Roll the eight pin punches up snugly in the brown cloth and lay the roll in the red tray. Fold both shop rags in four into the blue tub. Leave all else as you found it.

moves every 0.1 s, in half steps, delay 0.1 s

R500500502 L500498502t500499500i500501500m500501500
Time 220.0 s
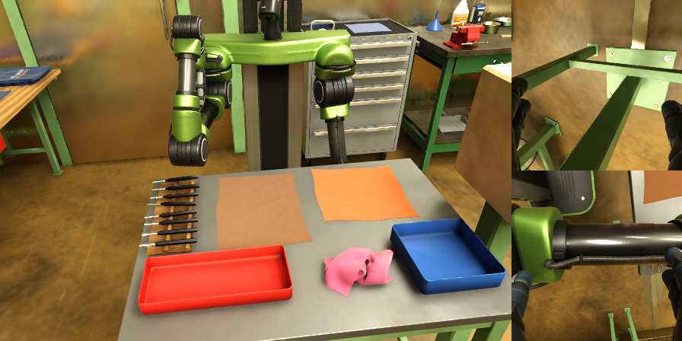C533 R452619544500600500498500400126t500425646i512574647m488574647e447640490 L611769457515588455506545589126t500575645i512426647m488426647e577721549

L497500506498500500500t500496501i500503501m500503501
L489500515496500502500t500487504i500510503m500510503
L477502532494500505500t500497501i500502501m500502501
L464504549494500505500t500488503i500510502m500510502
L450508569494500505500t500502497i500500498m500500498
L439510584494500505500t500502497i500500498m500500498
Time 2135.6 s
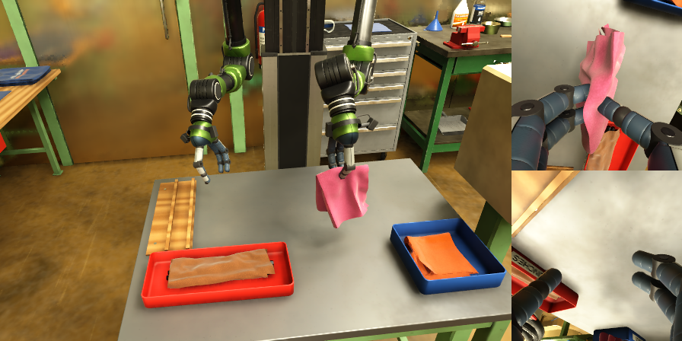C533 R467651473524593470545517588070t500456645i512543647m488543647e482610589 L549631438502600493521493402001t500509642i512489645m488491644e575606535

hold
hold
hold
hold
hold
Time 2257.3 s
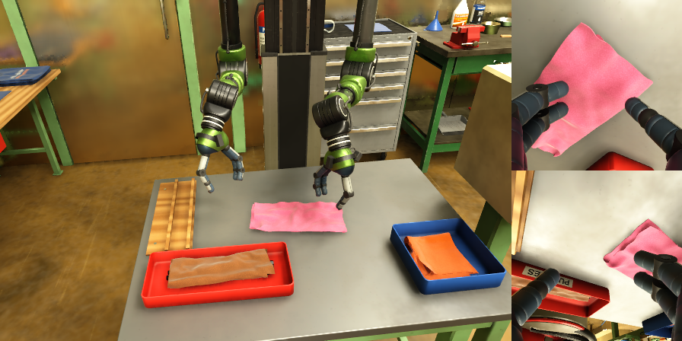C533 R474652464523592469577503564074t500453645i512545647m488545646e478612578 L547664457486599493555502416056t500537645i512464647m488464646e582611554

R462496523489492489500 L464500501505462494500
R466498523489494489500t500496500i500504500m500504500 L464500501506460495500
R470498521489494489500 L462502501506460495500
R475498518487494491500t500496500i500504500m500504500 L460506501508460495500
R481498516487492491500 L460508501508460495500
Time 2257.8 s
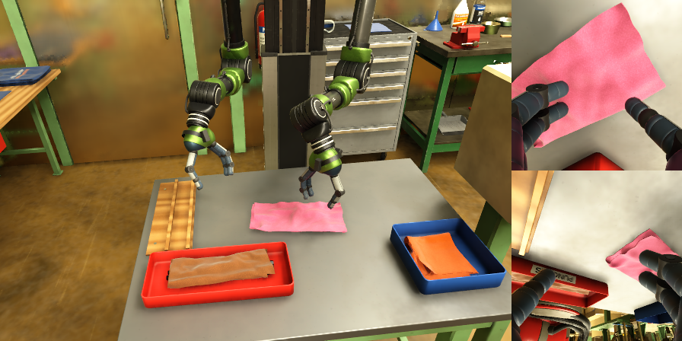C533 R466651468531587463573502568084t500449646i512550647m488550646e481611584 L539664457491599493575502434056t500537645i512464647m488464646e575609546

R487498511489492491500 L460510499508460497500
R493498507491494493500 L462512501506460497500
L462514501506462497500
L466516501506462497500
R500498504 L470516501508460497500
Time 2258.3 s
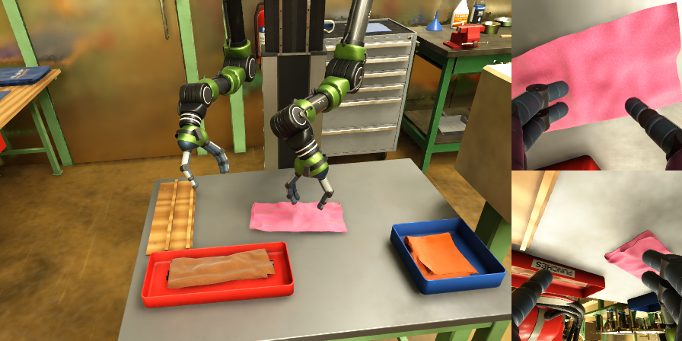C533 R464651470538583459570503571089t500446646i512552647m488553646e483611586 L531667457495600496590503458056t500537645i512464647m488464646e567605538

L476516500508460497500
L480516502508462497500
L486516501506470497500
L492518503502478498500
L494520503500486500500
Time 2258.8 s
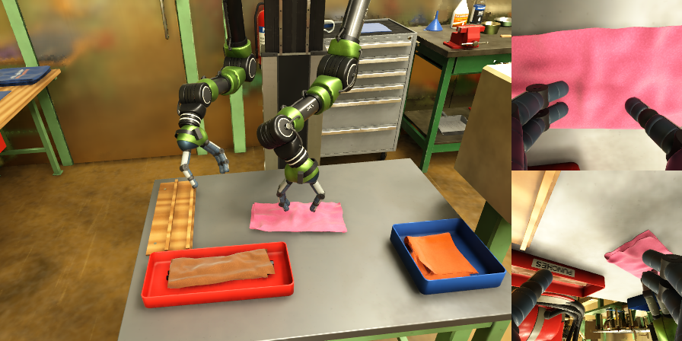C533 R463651470538583459570503571089t500446646i512552647m488553646e483611587 L526670457498600500598502483056t500537645i512464647m488464646e560600529

R502498502 L498520502500490500500
L498520502500490500500
L498518502500490500500
L500518502
L500516502
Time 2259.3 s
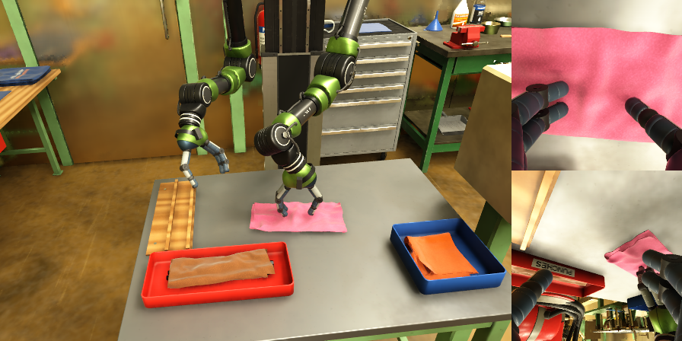C533 R463651470538583459570503571089t500446646i512552647m488553646e483611587 L525675457498600500600502491056t500537645i512464647m488464646e558597526

L502514502
L502512502
L502508502
L502506500
hold
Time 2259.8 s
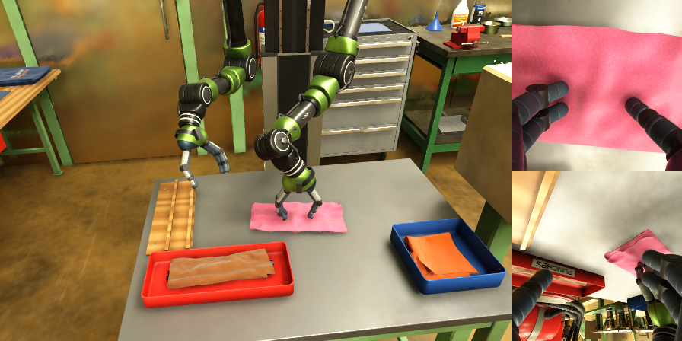C533 R463651470538583459570503571089t500446646i512552647m488553646e483611587 L525677457498600500600502493056t500537645i512464647m488464646e557597525

hold
hold
L502504502
Lt500494500i500505500m500505500
Lt500488498i500509499m500509499
Lt500484497i500512498m500512498
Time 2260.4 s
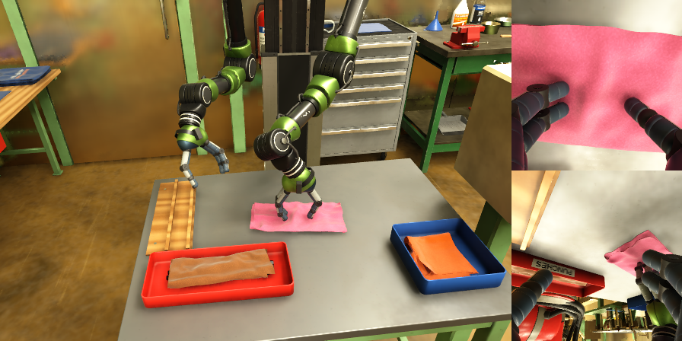C533 R463651470538583459570503571089t500446646i512552647m488553646e483611587 L525678456499600500600501493051t500535645i512466646m488466646e557596525

Li500510499
Lt500495500m500506500
hold
Lt500503502i500499501m500499501
Lt500508502i500494501m500494501
L502502502t500510502i500492501m500492501
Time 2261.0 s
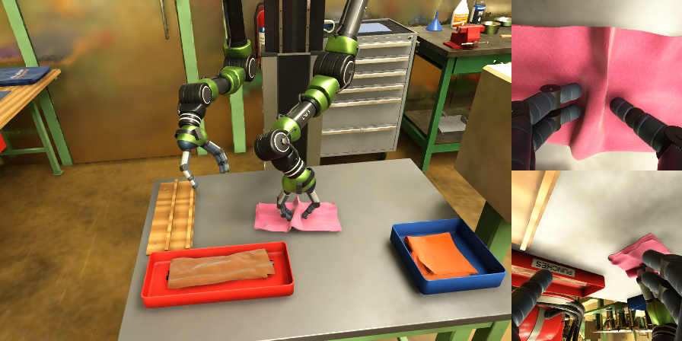C533 R463651470538583459570503571089t500446646i512552647m488553646e483611587 L525678457498600500600502493028t500522643i512477645m488477645e557596525

Lt500510502i500492501m500492501
Lt500509501i500493501m500494501
Lt500508501i500495501m500496501
Lt500507501m500497501
Lt500503501i500498500m500499500
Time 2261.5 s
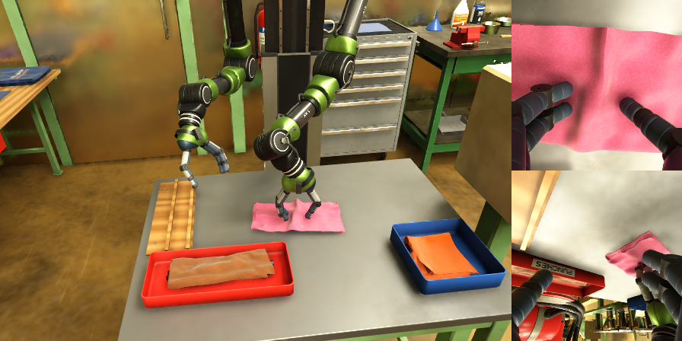C533 R463651470538583459570503571089t500446646i512552647m488553646e483611587 L525678456499600500600501493047t500532645i512468646m488468646e557596525

Lt500492499i500506499m500506499
Lt500482496i500514497m500513497
Lt500475492i500519495m500519495
Lt500483495i500514497m500514497
Lt500494500i500506500m500507500
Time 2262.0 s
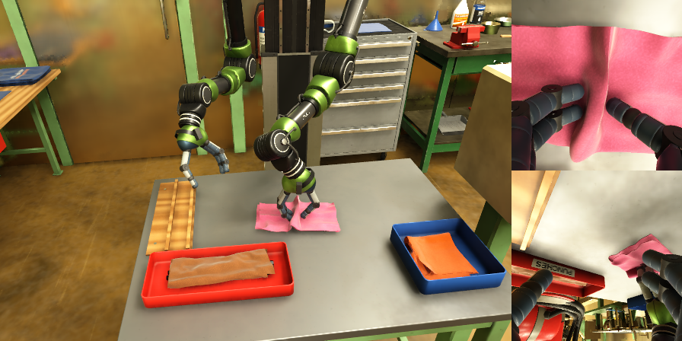C533 R463651470538583459570503571089t500446646i512552647m488553646e483611587 L525678456498600500600502493015t500514640i512482643m488482643e557596525

Lt500502503m500501502
Lt500506503i500497502m500496502
Lt500512504i500491503m500490503
Lt500516504i500487503m500487503
Lt500514503i500487502m500488502
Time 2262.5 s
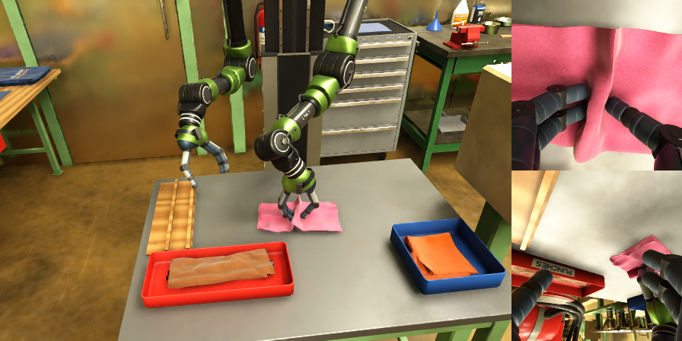C533 R463651470538583459570503571089t500446646i512552647m488553646e483611587 L525678456498600500600502493021t500519644i512481645m488481645e557596525

Lt500511501i500489501m500490501
Lt500509501i500492501m500492501
hold
Lt500503500i500497500m500497500
Lt500491498i500507499m500507499
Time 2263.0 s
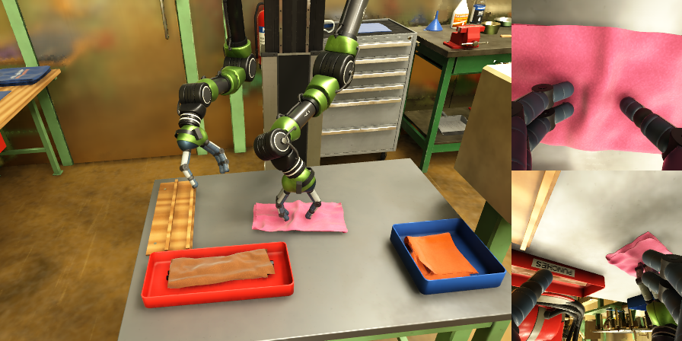C533 R463651470538583459570503571089t500446646i512552647m488553646e483611587 L525678456498600500600502493046t500532645i512469647m488470647e557596525

Lt500481495i500515497m500515497
Lt500476492i500519495m500520495
Lt500482494i500515496m500515496
Lt500494499i500507499m500507499
Lt500502504i500501502m500501502
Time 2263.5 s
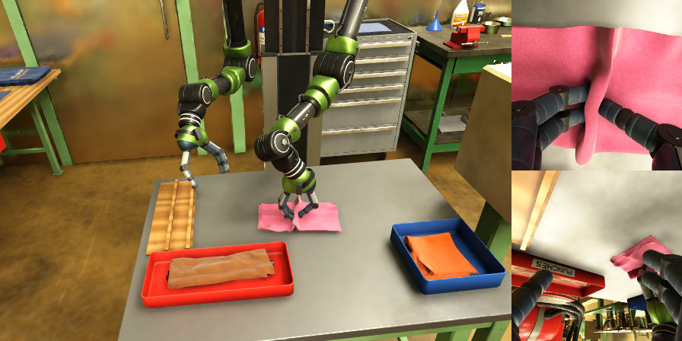C533 R463651470538583459570503571089t500446646i512552647m488553646e483611587 L525678456498600500600502493003t500508638i512488642m488488642e557596525

Lt500505505i500498503m500498503
Lt500505503
Lt500503502
Li500498501m500498501
Lt500502501
Lt500503501i500497501m500498501
L502500502500500502500m500497501
L502500502500500504500t500503502i500497502m500497502
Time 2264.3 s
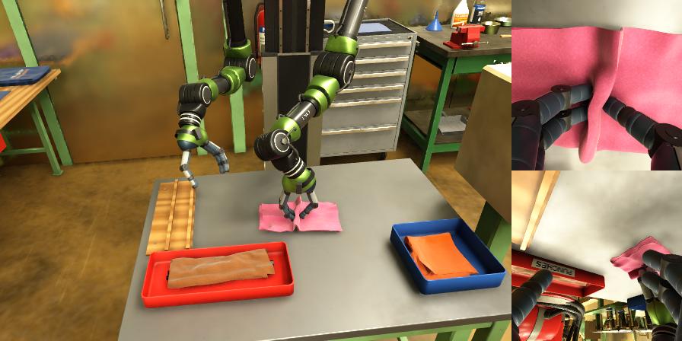C533 R463651470538583459570503571089t500446646i512552647m488553646e483611587 L525678456498600500600502493011t500514644i512486645m488487645e557596525

L502500502501500506500t500500501i500500501m500500501
L502500504501500506500t500491497i500507498m500507498
L502502504501500506500t500482491i500515494m500515494
L502502502501500506500t500481491i500515494m500516494
L502500502i500512495
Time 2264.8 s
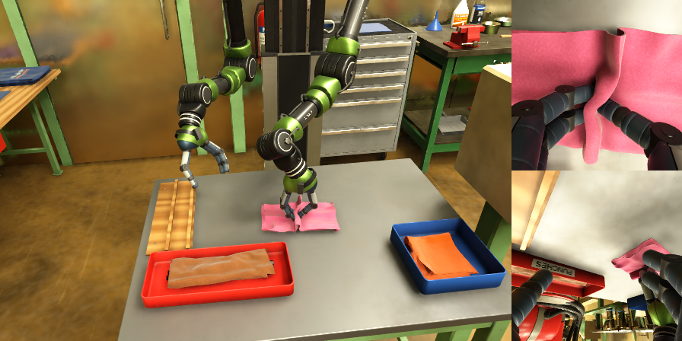C533 R463651470538583459570503571089t500446646i512552647m488553646e483611587 L525678457495600500600505493000t500508641i512491644m488492644e558597526

hold
Lm500512495
hold
hold
hold
Lt500486493i500512495
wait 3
L502498502
L504498502
hold
hold
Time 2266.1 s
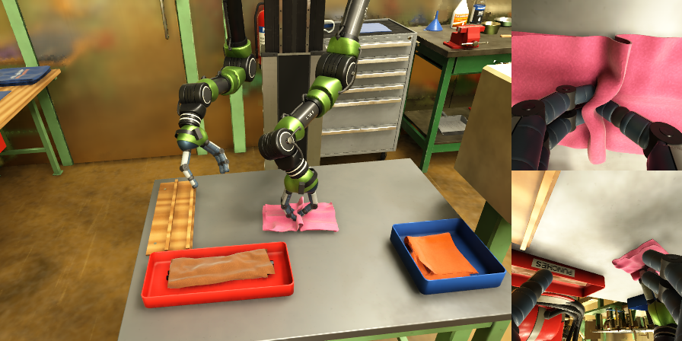C533 R463651470538583459570503571089t500446646i512552647m488553646e483611587 L525678457493600501600507493000t500507641i512491644m488492644e559598526

hold
L502494502500502498500
L502488502
L502478502500502496500
L500468502499502494500
L500462502499504494500
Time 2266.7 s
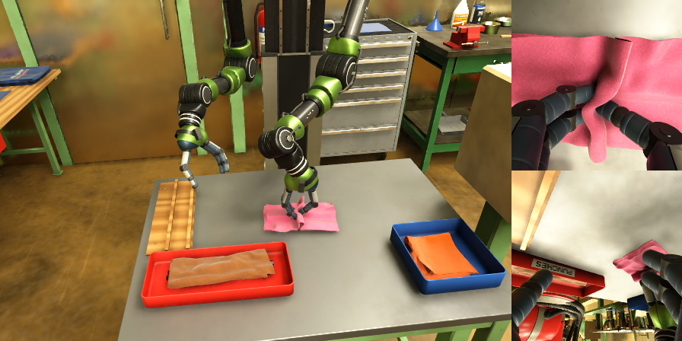C533 R463651470538583459570503571089t500446646i512552647m488553646e483611587 L526676457495600501600505492000t500507641i512491644m488492644e559598526

L500458502499504494500i500512495
L502458500499510494500
L504456500500514496500
L506454499500520498500
L508454499500522498500
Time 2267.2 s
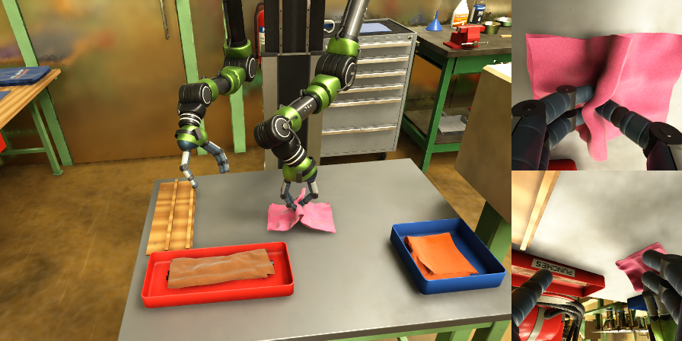C533 R463651470538583459570503571089t500446646i512552647m488553646e483611587 L525668456499600500599501486000t500507641i512492644m488492644e559599528

L510452499500522498500
L510450499498522498500i500512495
L510450497498522498500
L512450497500522498500m500513495
L512450497500526498500
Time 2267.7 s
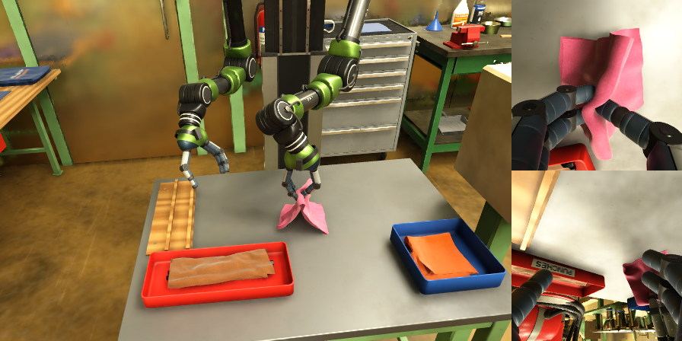C533 R463651470538583459570503571089t500446646i512552647m488553646e483611587 L527659456500600500596500471000t500507641i512492644m488493644e561601531

L514450495500532500500
L515452493500536500500i500512495
L517452490500536500500
L519454490500536500500
L519452488500538500500
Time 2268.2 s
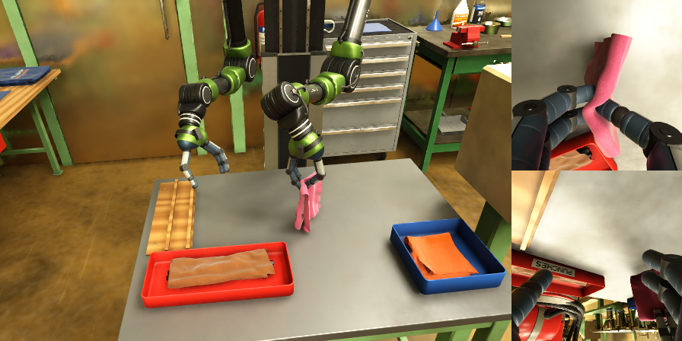C533 R463651470538583459570503571089t500446646i512552647m488553646e483611587 L530649454500600500587500451000t500507641i512492644m488493645e564602533

L521452488500538500500i500512495m500513494
Rt500498500i500502500m500501500 L521452486500538500500
R506500501498502496500 L521452486498538500500t500485493
R512500501494504495500t500498500i500502500m500502500 L521452486498538500500
R522502500491506491500m500502500 L519450486498536500500
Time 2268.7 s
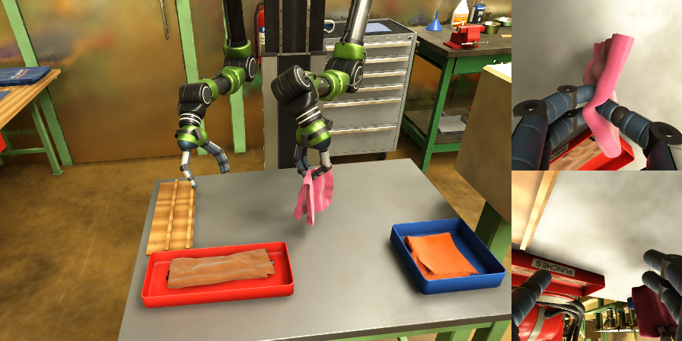C533 R464651470539582458571503571091t500445646i512554647m488553646e483611587 L533640451500600500571500430000t500507642i512492645m488493645e566604534

R534502499491506491500t500498500i500502500m500503500 L519448486498532498500i500513494
R546502496491506489500 L519448486498530498500
R554504495491506489500t500498500i500503500m500502500 L519446484496530498500
R564504494489506489500t500498500 L519446484496530498500
R570504492489506489500t500498500i500502500m500502500 L519446484496530498500
